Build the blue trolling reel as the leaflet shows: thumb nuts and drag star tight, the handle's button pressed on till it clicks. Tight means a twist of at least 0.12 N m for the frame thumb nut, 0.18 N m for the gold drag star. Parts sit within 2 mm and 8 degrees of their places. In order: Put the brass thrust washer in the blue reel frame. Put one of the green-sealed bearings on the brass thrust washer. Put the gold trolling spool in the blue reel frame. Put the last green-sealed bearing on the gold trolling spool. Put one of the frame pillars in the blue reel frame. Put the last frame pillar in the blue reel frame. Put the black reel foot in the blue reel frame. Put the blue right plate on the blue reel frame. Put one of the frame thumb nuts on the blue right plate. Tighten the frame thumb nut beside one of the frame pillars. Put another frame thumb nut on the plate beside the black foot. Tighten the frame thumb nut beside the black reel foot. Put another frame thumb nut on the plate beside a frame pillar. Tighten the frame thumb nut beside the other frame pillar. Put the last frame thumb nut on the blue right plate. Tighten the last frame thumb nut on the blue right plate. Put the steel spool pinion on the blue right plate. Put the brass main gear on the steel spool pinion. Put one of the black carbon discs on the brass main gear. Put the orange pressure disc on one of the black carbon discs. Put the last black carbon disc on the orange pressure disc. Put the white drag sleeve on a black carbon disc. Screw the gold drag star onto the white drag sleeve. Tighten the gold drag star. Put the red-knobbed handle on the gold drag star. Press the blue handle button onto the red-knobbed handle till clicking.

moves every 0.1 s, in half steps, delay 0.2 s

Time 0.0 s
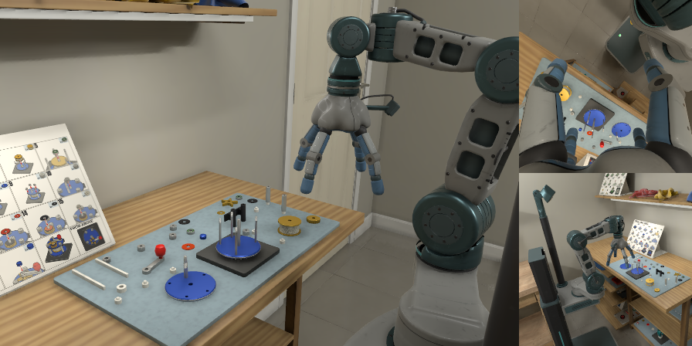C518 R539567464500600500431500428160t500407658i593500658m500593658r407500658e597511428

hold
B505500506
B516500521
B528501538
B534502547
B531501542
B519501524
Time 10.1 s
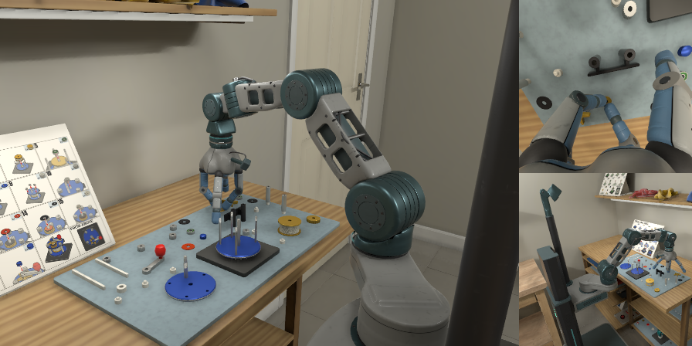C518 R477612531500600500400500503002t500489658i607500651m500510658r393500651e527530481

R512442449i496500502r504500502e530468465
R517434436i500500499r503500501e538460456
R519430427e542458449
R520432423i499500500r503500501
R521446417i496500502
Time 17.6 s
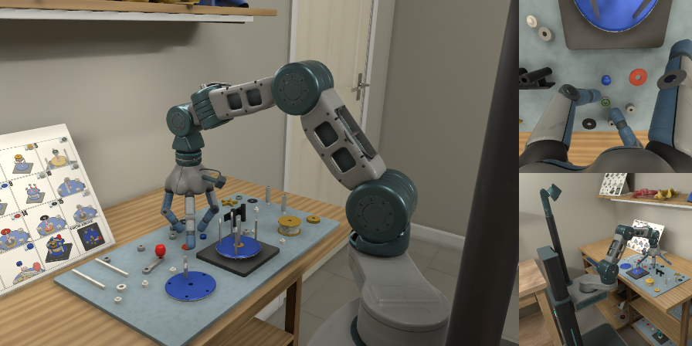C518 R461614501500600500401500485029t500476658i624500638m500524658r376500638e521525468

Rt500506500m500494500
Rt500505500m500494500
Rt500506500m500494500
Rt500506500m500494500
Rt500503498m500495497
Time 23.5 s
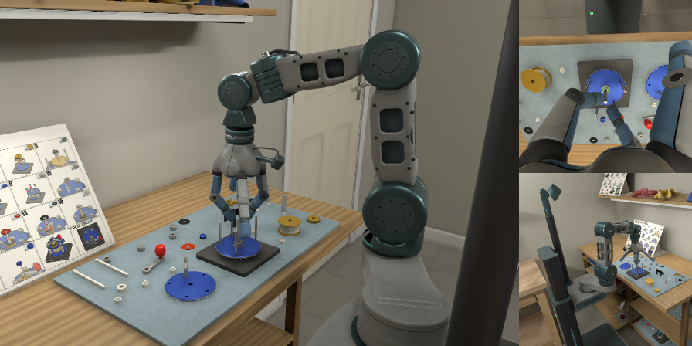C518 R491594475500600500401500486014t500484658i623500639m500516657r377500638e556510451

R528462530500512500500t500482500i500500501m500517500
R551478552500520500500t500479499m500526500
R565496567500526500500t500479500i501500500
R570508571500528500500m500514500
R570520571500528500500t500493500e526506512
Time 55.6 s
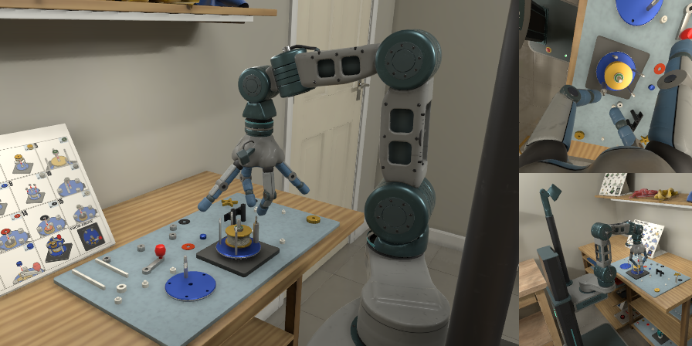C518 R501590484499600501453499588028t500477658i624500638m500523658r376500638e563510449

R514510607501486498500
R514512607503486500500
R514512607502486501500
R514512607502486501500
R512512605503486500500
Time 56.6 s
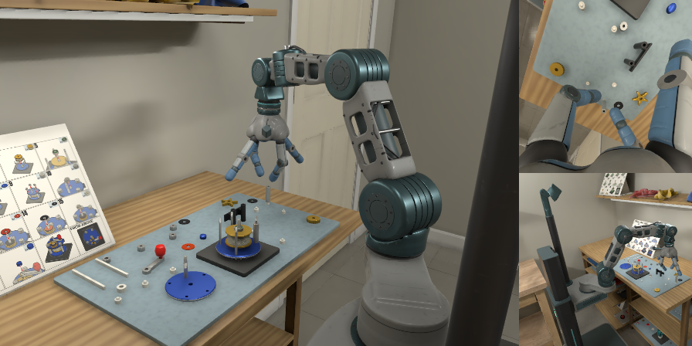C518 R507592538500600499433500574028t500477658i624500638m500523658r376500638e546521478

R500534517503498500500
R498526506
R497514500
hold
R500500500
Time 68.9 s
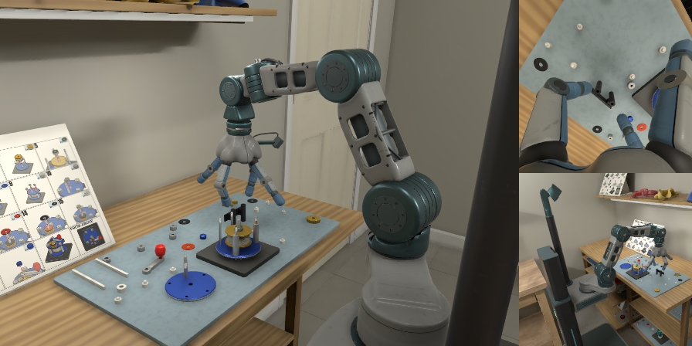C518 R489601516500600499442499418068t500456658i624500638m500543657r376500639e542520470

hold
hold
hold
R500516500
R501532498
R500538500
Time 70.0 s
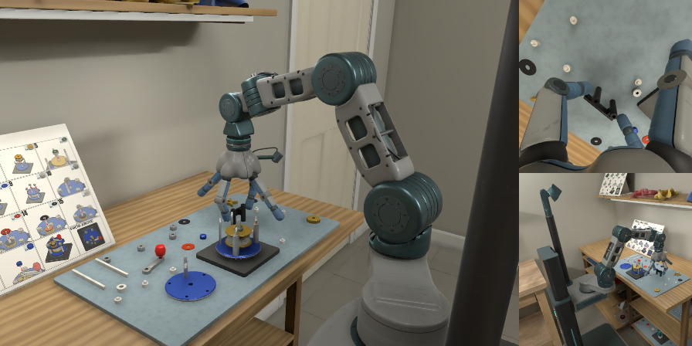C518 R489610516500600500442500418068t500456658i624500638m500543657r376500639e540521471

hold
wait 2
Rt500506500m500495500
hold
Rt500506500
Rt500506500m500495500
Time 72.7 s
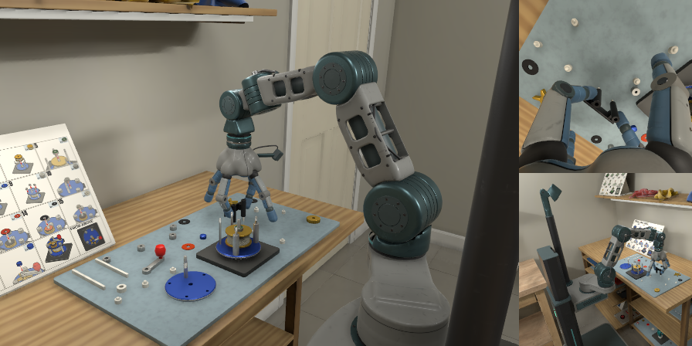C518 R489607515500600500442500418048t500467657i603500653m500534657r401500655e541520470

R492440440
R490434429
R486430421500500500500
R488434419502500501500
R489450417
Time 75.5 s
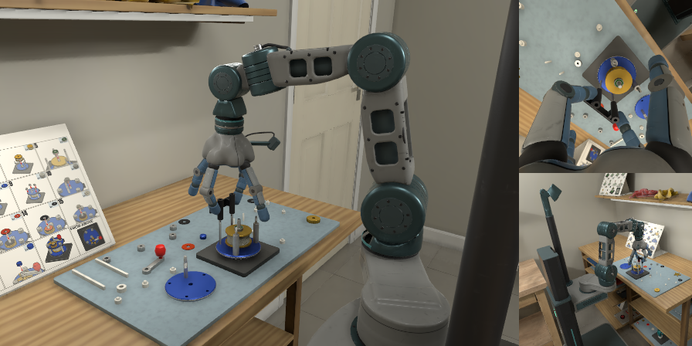C518 R484590481496600501442499418048t500468657i600500655m500534657r402500655e552511453

R500526500
R500532500502502501500
R500540500
R500542500500500500500
R500536500
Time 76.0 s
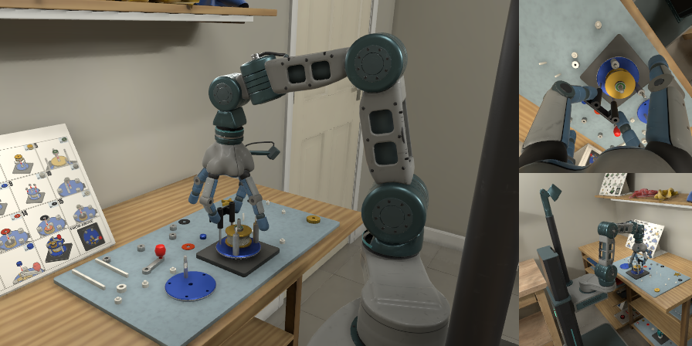C518 R484597481496600502442499419048t500468657i600500655m500535657r402500655e551512453

R503528500
R501520498
R500514500t500511497m500481493r500500501
R500508500t500504499m500494498r500500501
Rt500499500m500501500r501500500
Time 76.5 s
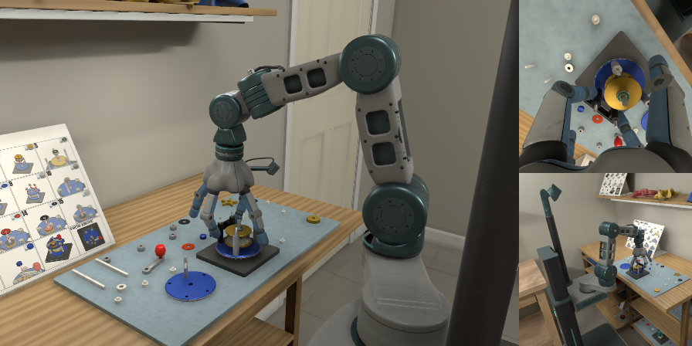C518 R484605481496600502442499419048t500468657i600500655m500535657r402500655e548512454

Rt500497500m500503500r500500499
Rt500495500m500505500r500500499
hold
Rt500496500i506500497m500502500r494500497
Ri513500492r488500494
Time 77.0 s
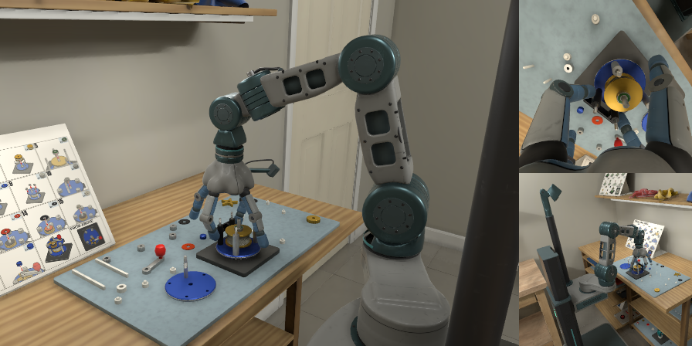C518 R484605481496600502442499419058t500463657i600500655m500539657r402500655e548513454

Rt500498500i517500489r481500489
Rr485500491
Ri509500493r485500489
Ri507500494
Ri506500495r493500494
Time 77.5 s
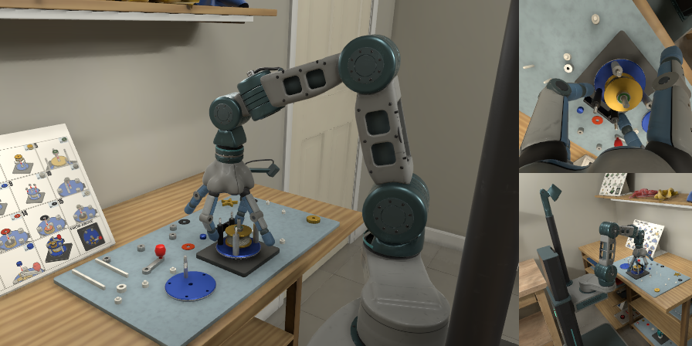C518 R484605481496600502442499419061t500460657i616500645m500540657r385500645e548513454

Ri505500495
R500488500r498500498
R500466500
R498442499500498500500
R496422495500494500500
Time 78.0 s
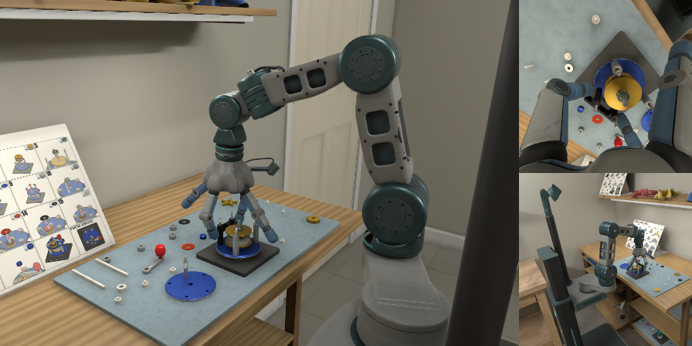C518 R484602481496600502442499419061t500460657i624500639m500540657r377500638e549512454

R487424478500480497500t500512500m500489500
R473450453501458496500m500488500
R461478434501440496500t500512500m500488500
R457494426500432497500t500502500m500495500
R460506426500432497500t500507498i499500501m500490497r502500502
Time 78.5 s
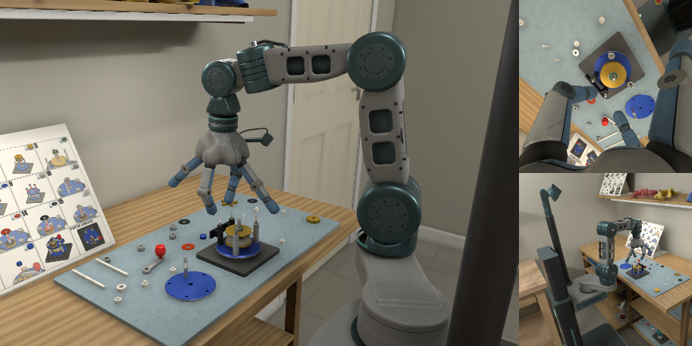C518 R480588474497600502460500408042t500470658i624500638m500531657r376500638e550511452

R459514428500434497500t500505500i500500499m500496500r499500500
R459520430500436497500m500496500e459514495
R461524434500438497500t500502499i500500499m500496499r499500500e459512492
R471532444498450499500t500511495i497500503m500482492r504500504
R477540463500468500500t500503499i501500500m500496499r501500500
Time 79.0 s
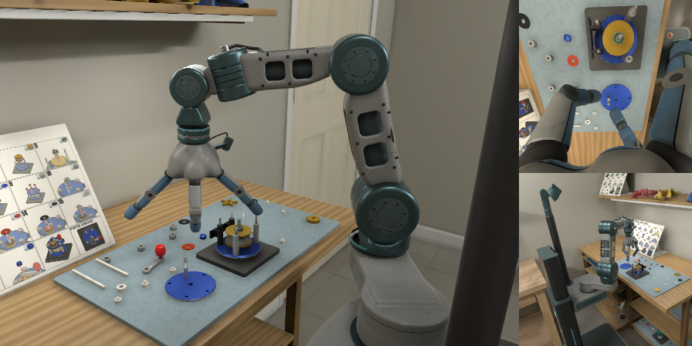C518 R469590455500600501520501402027t500477657i623500638m500523657r376500638e542512449

R490540483500484500500t500507498i499500502m500491496r503500502
R499530494t500494504i502500499m500509505r498500498
R500520500t500495503
hold
hold
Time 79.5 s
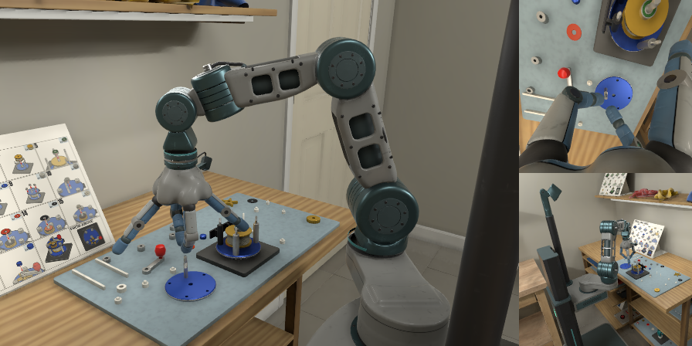C518 R466599448501600500541500409015t500482656i623500639m500516655r378500640e535514448

Rt500499500
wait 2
R501520498
R501540498
R501552498
R500548500499500502500
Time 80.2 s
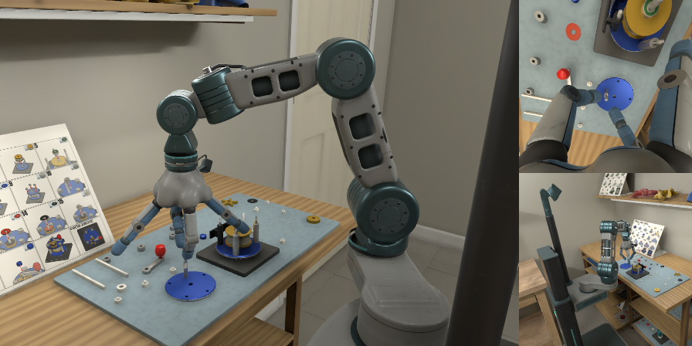C518 R466601448500600500540500408025t500478658i624500638m500522658r376500638e534514448

R501538498
R500524500
R500512500
hold
hold
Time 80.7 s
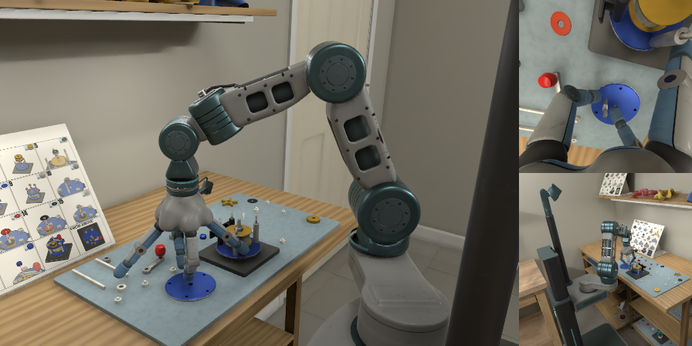C518 R466612448500600500540500408025t500478658i624500638m500522658r376500638e531516448

hold
hold
R502500501
hold
hold
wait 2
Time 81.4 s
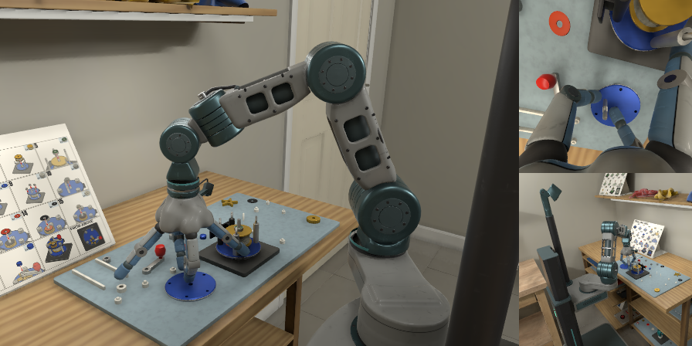C518 R466612448500600500540500408025t500478658i624500638m500522658r376500638e531516448

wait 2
Rt500505500m500495500
hold
Rt500505500m500495500
Rt500506500m500494500
Rt500506500m500495500
Rt500506500m500494500
Rt500506500m500494500
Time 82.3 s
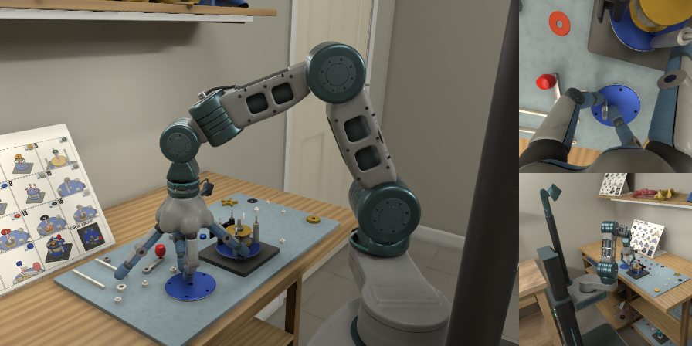C518 R466612448500600500540500408012t500485658i624500638m500516658r376500638e531516448

Rt500501500m500494500
Rt500505497m500493496
R500500500t500513492i497500502m500481488r505500504
Rt500522486i494500505m500471478r507500506
Rt500523485i493500506m500468476
Ri493500505r507500505
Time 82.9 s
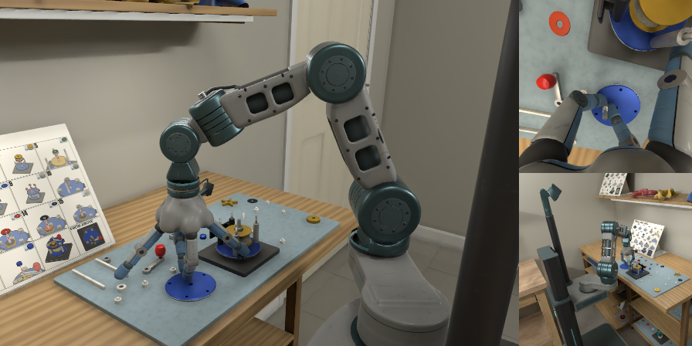C518 R466612448500600500540500408003t500489658i623500639m500511658r377500639e531516448

Ri493500505r507500505
Ri493500505r507500505
Ri493500505r507500505
Ri493500505r507500505
R500498500i493500504m500468476r507500504
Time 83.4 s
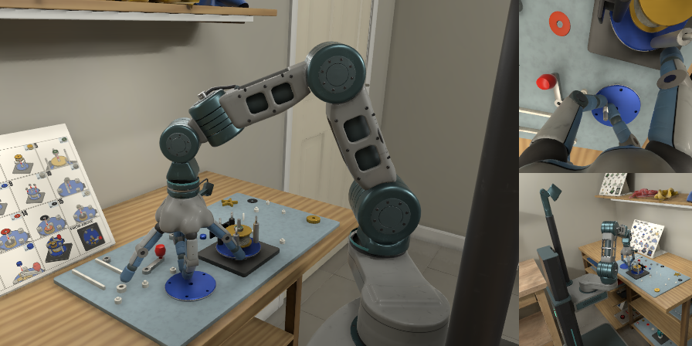C518 R466612448500600500540500408001t500490657i613500647m500510657r387500647e531516448

R500494500i493500504r507500504
R500490500i492500504r507500504
R500486500i492500504r507500504
R502480501
R502472501500506500500
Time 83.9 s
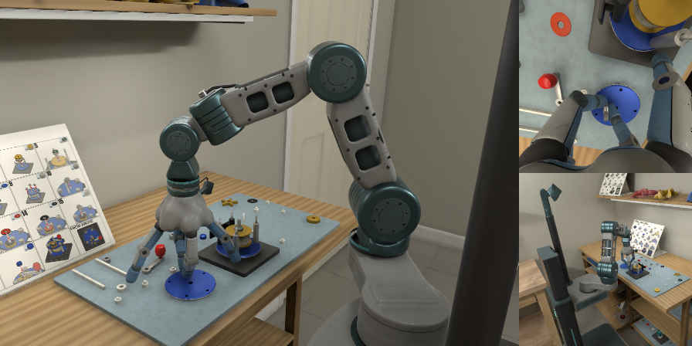C518 R466611448500600500540500408001t500490657i602500654m500510657r398500654e532515448

R505466504500514500500
R513462509500532500500
R523460517500554500500
R529458521500572500500
R532456524500580500500
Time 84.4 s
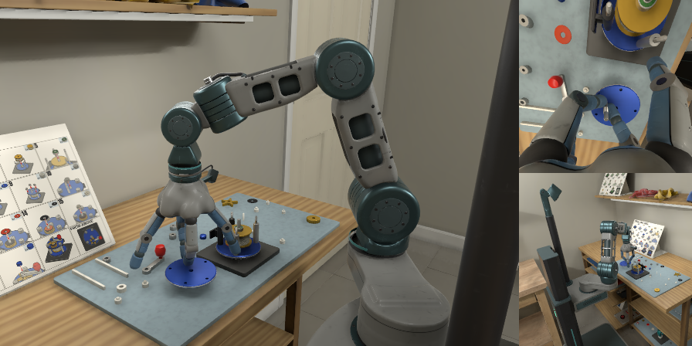C518 R467604449499600500529500404001t500490657i598500656m500510657r402500656e536514448

R534454525500584500500
R534454525499586502500
R534454525499586502500
R535456526499586502500
R535462526499588502500
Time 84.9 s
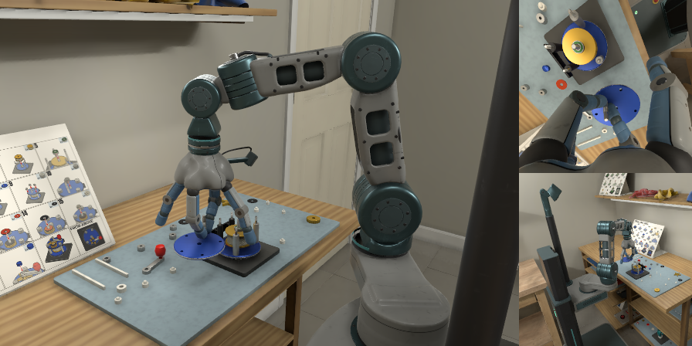C518 R476592455498600501459500409001t500490657i597500656m500510657r402500656e547511449

R535470526499590502500
R534480528499592502500
R536490529499592502500
R537494527498594503500
R537496527498594503500
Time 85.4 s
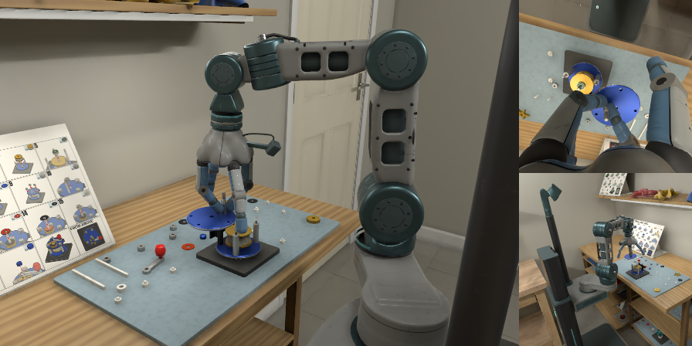C518 R485584462497600502405498468001t500490657i597500656m500510657r402500656e557510448

R537496527498590503500t500521487m500468475
R534500525499584502500
R524512518499562502500
R515526511499538502500
R508530506500518500500
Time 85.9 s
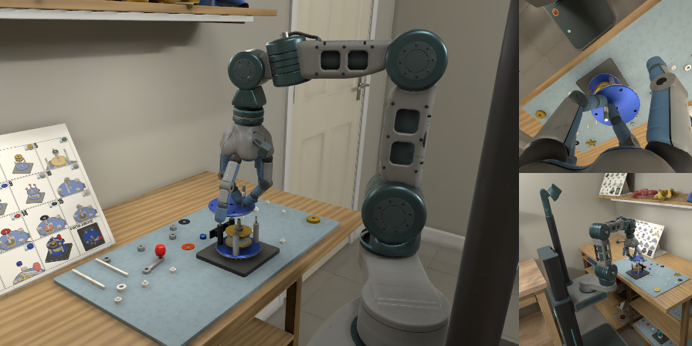C518 R495583470496600503416495553001t500490657i597500656m500510657r402500656e566510447

R503524502500506500500
R500514500
hold
hold
hold
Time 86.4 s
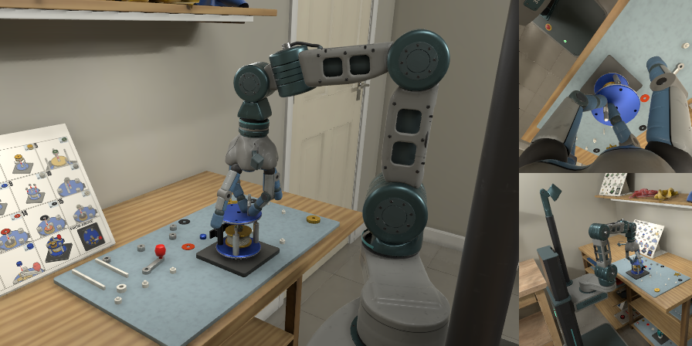C518 R497589471496600503423495563001t500490657i597500656m500510657r402500656e566510447

hold
R500502500499500502500
R501504498
R501508498
R498510499
R500510500
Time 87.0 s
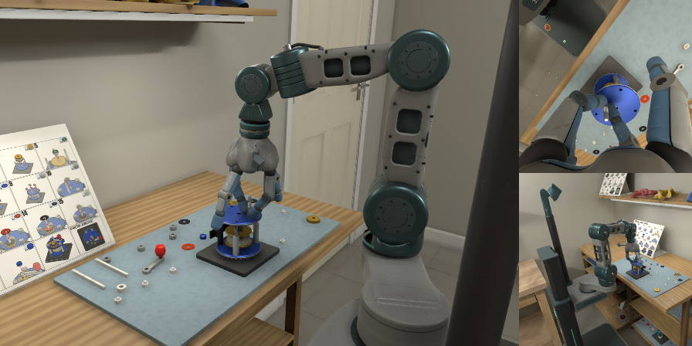C518 R497590471496600503423495563001t500490657i597500656m500510657r402500656e566510447

R500508500
hold
hold
hold
hold
hold
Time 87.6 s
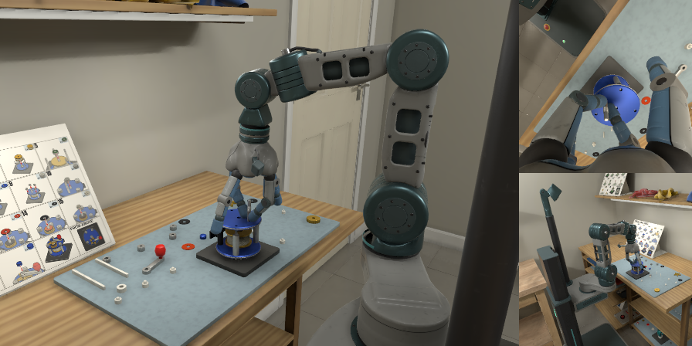C518 R497592471496600503423495563001t500490657i597500656m500510657r402500656e566510447

R500506500
R500514500
R500516500m500467474
R500512500
R500506500
R500502500t500516491m500474482
R501500498t500505497m500491495
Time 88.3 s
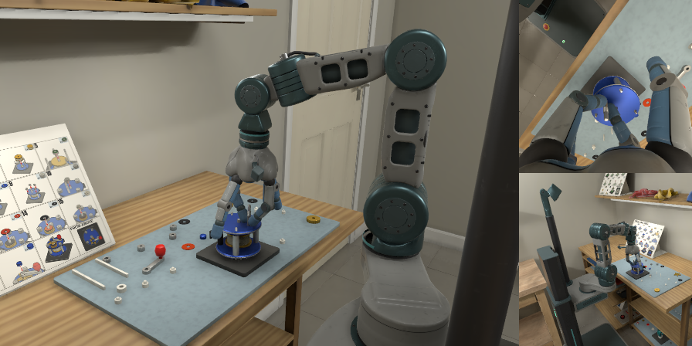C518 R497595471496600503423495563001t500490657i597500656m500510657r402500656e565510447

Rt500499500m500501500
Rt500497500m500503500
R501500498t500496500m500503500
Rm500502499
Rt500499500
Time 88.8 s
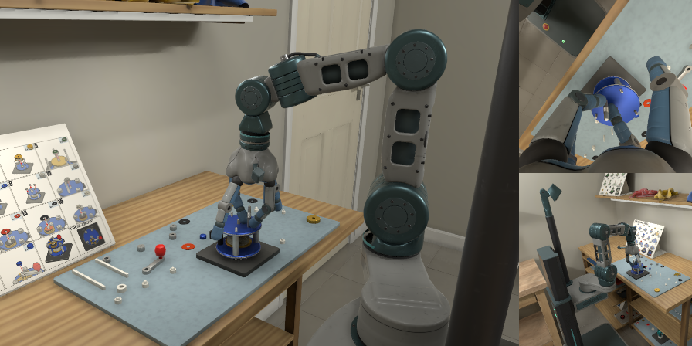C518 R497595471496600503423495563006t500488657i597500656m500513658r402500656e565510447

hold
R500488500
R500468500
R499444502498500499500i505500498r495500498
R492424504t500499500i514500493r486500492
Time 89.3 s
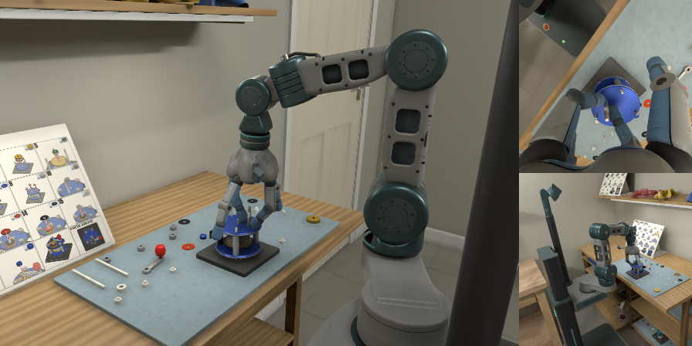C518 R497594471496600503423495563010t500486657i597500656m500515657r402500656e566510447

R471430513498496499500t500491500i518500489m500508500r481500488
R442456529500492497500i514500491r484500489
R418492541500488497500i510500492r489500492
R411524544500486497500i510500492r491500492
R415544542500488497500i508500493
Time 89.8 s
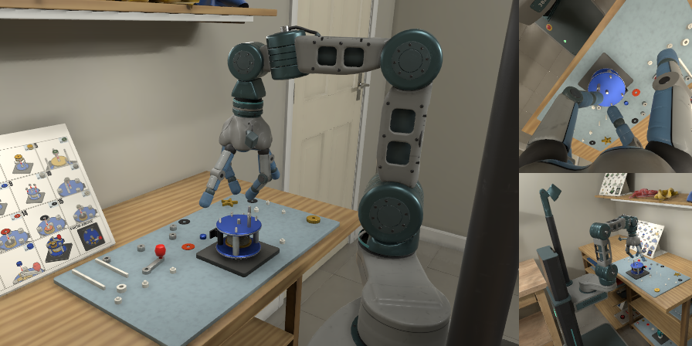C518 R491579474496600502421496561021t500479657i613500647m500519657r386500646e561510448

R418552541500488497500
R415552542501488498500
R415552542501488498500i501500499r499500499
R419552540500488500500r499500499
R423552538500488500500
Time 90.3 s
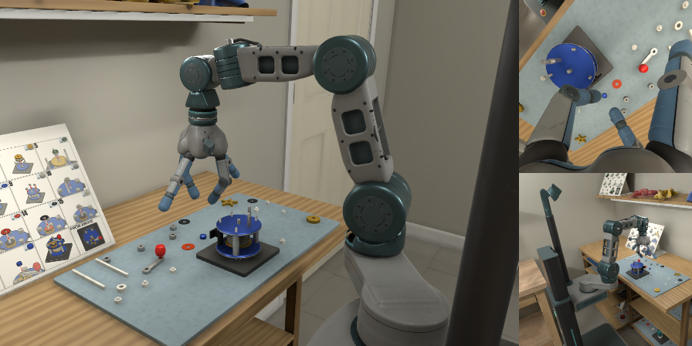C518 R469588485499600500414500552027t500477657i624500639m500523657r377500639e535514457

R440552531502490501500e438540527
R461552519
R484544508
R495532504
R499520502
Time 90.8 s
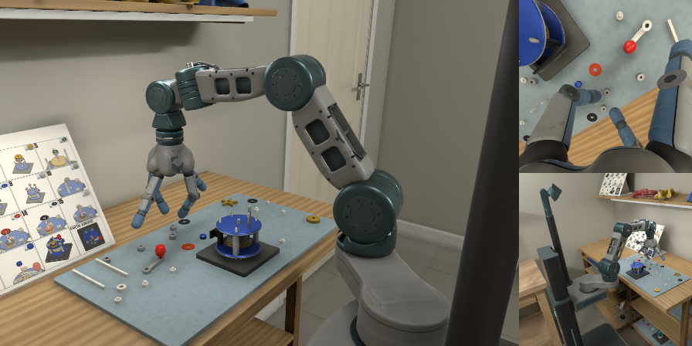C518 R452602493501600499410501544027t500477657i624500638m500523657r376500638e516523464

R500510500
hold
hold
hold
hold
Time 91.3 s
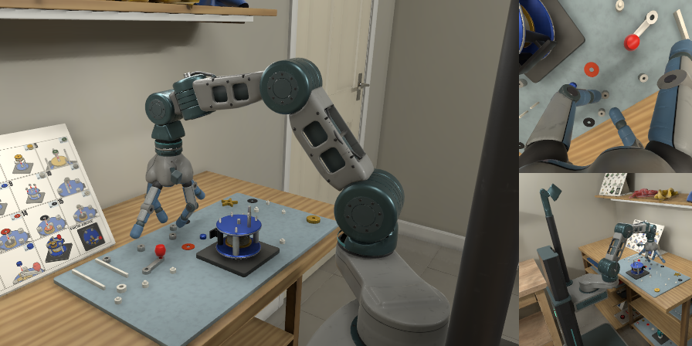C518 R451607493500600500410500544027t500477657i624500638m500523657r376500638e515524464

R500516500500498500500
R501534498
R500536497
R498526499
R500512500
hold
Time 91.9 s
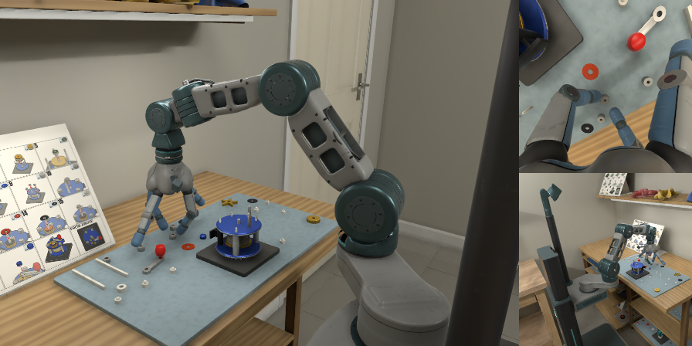C518 R451612493500600500410500543027t500477657i624500638m500523657r376500638e514525465

hold
R500500500
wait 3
Rt500504500m500496500
hold
Rt500504500m500496500
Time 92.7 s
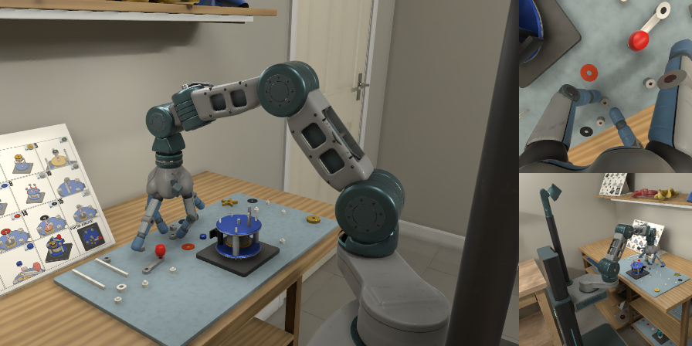C518 R451613493500600500410500543027t500477657i624500638m500523657r376500638e514526465

Rt500504500m500496500
Rt500504500m500496500
Rt500504500m500496500
Rt500504500m500496500
Rt500504500m500496500
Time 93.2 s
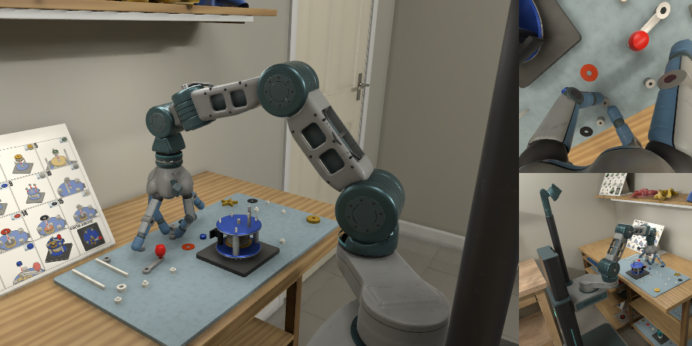C518 R451613493500600500410500543014t500484657i624500638m500517657r376500638e514526465

Rt500504500m500496500
Rt500501500m500495500
Rt500502499m500497498
Rt500505497i498500501m500493496r502500501
Rt500507497i497500503m500491495r503500503
Ri495500504m500492496r505500504
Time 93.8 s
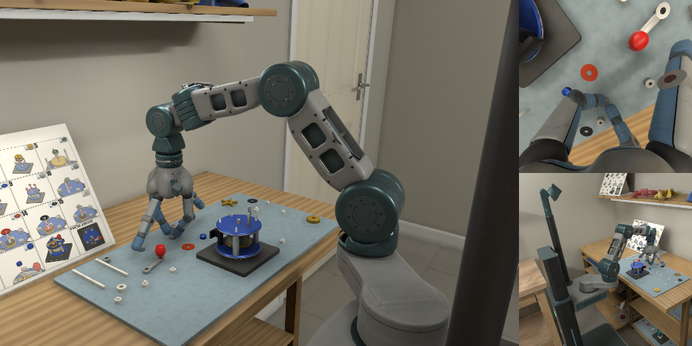C518 R451613493500600500410500543006t500487657i624500638m500512658r376500638e514526465

Rt500505498i493500505m500493496r507500505
Ri493500505m500491496r507500505
Rt500506497i493500505m500490495r507500505
Ri495500504m500489494r505500504
R500498500t500507496i495500504m500488493r505500504
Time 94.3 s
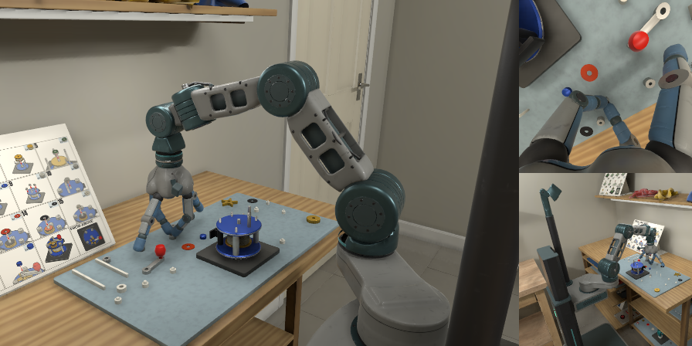C518 R451613493500600500410500543000t500491656i616500644m500509656r384500644e514526465

R500492500t500508495i494500504m500487492r506500504
R500486500t500509495i493500505m500486491r507500505
R500480500t500510494i493500504m500485490r507500504
R501472498i493500504m500483490r507500504
R507464498500496500500
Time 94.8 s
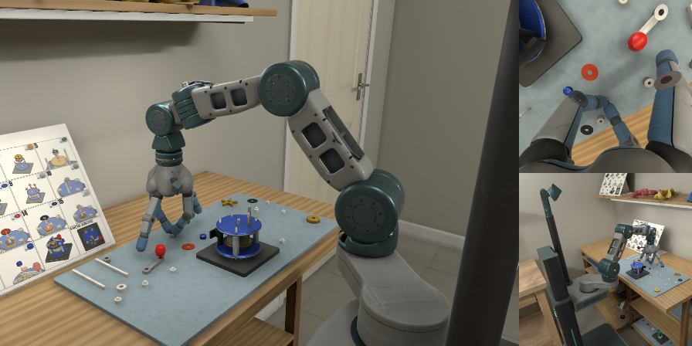C518 R451612493500600500410500543000t500491656i608500650m500508656r392500650e514525465

R519452494500486500500t500511494i495500503m500483489r505500503
R536446492500476500500
R555446486500462500500i496500502r504500502
R571452480498452499500
R578454478498448499500
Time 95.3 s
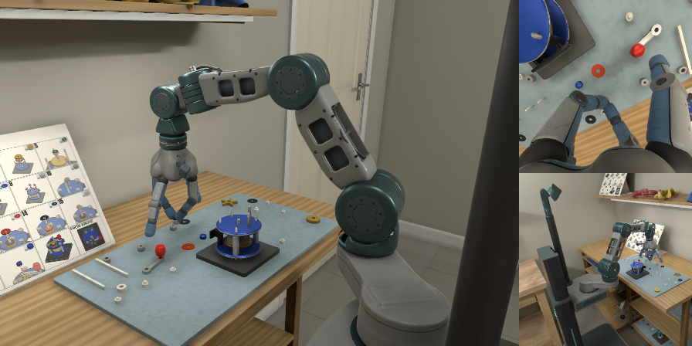C518 R457600491499600500405499531000t500491656i600500655m500508656r400500655e523519462

R578456478500446497500
R578456478501446498500
R578458478500446500500
R582468476498444499500
R582478476500444497500
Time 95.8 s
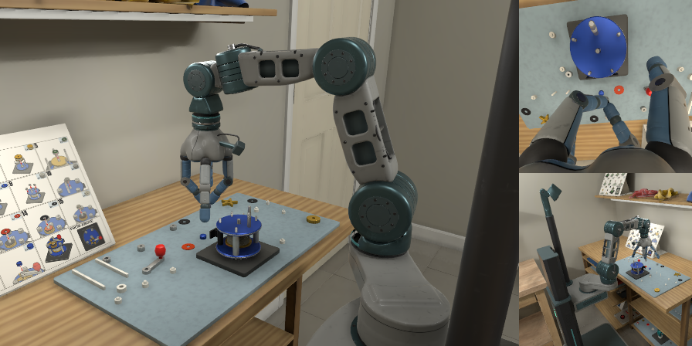C518 R477588486499600501401499484000t500491656i598500656m500508656r402500656e545512455

R581486478500444497500
R575494478498448499500
R556512484498462499500
R534526490500476497500
R514530495
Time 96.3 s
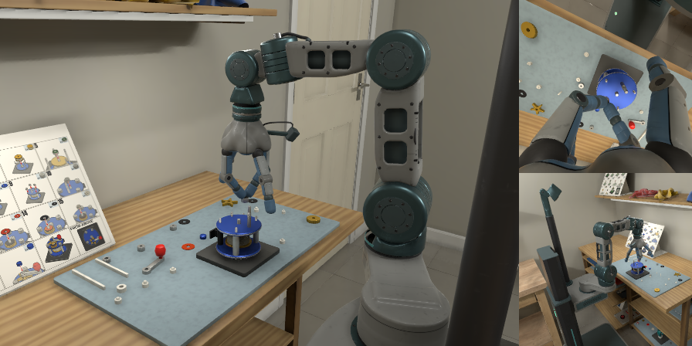C518 R496584481499600500419500442000t500491656i598500656m500508656r402500656e561510450

R506524499
R500514500
hold
hold
hold
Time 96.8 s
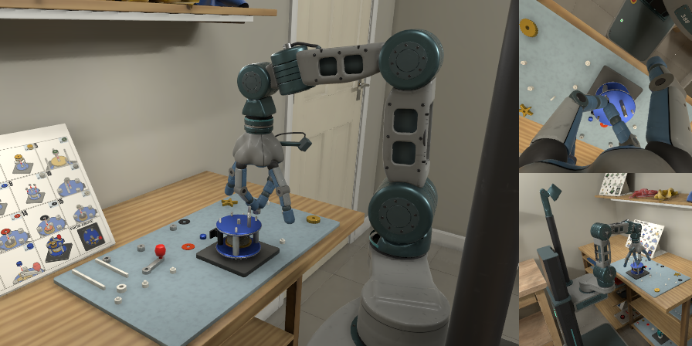C518 R501590479500600500425500434000t500491656i598500656m500508656r402500656e564510449

hold
R500502500
R498506499499500502500
R498508499
R500510500
R500508500
R500506500
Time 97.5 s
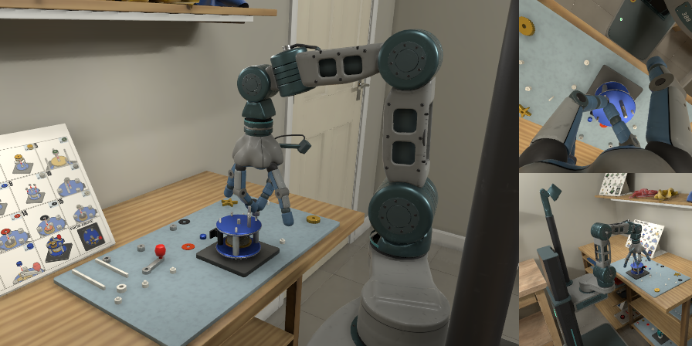C518 R500591479500600500425500434000t500491656i598500656m500508656r402500656e564510449

R500504500
hold
hold
hold
hold
